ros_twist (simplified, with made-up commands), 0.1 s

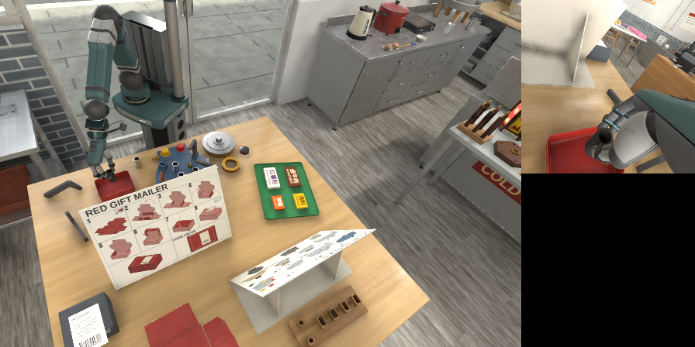R 532 275 104, -4 23 -97, 98 18 0, 19, tips 15 28 125, 24 62 125, 7 62 126. Base. Camera 980 984 1007, -63 -17 -76, -41 90 13

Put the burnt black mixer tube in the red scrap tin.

twist: {linear: {x: 0.000, y: 0.001, z: -0.107}, angular: {x: 0.00, y: 0.00, z: 0.00}}
gripper: {position: 0.004}
thumb: {thumb_x: 0.000, thumb_y: 0.000, thumb_z: 0.000}
index: {index_x: 0.000, index_y: 0.000, index_z: 0.000}
middle: {middle_x: 0.000, middle_y: 0.000, middle_z: 0.000}
cmd_vel: {linear: {x: 0.000, y: 0.000}, angular: {z: 0.00}}
